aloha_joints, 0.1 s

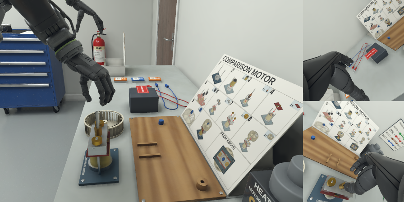R joints 137 16 -124 124 85 -68 119, 440 -43 1048, 0 0 -100, 96 -28 0, 31, tips 13 17 104, 18 61 105, 3 61 105, -11 61 102, -23 64 92. L joints 43 115 -20 118 107 -67 19, 384 421 1169, 0 0 -100, -100 0 0, 81, tips 13 10 103, 18 -89 104, 3 -90 105, -11 -90 102, -24 -88 86. Torso joints 705. Base. Camera 487 -562 1266, 16 90 -40, 99 -16 4
[0.747, 2.003, -0.356, 2.058, 1.864, -1.171, 0.328, 1.00, 0.013, 0.010, 0.103, 0.018, -0.089, 0.104, 0.003, -0.090, 0.105, -0.011, -0.090, 0.102, -0.024, -0.088, 0.086, 2.399, 0.283, -2.159, 2.166, 1.482, -1.189, 2.068, 0.39, 0.013, 0.017, 0.104, 0.018, 0.061, 0.105, 0.003, 0.061, 0.105, -0.011, 0.061, 0.102, -0.023, 0.064, 0.092, 0.705, 0.000, 0.000, 0.000]

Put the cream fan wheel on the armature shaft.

[0.748, 2.004, -0.356, 2.059, 1.865, -1.171, 0.328, 1.00, 0.013, 0.010, 0.103, 0.018, -0.089, 0.104, 0.003, -0.090, 0.105, -0.011, -0.090, 0.102, -0.024, -0.088, 0.086, 2.331, 0.154, -2.102, 2.070, 1.439, -1.113, 1.991, 0.39, 0.012, 0.018, 0.104, 0.018, 0.061, 0.105, 0.003, 0.061, 0.105, -0.011, 0.061, 0.102, -0.023, 0.063, 0.092, 0.705, 0.000, 0.000, 0.000]
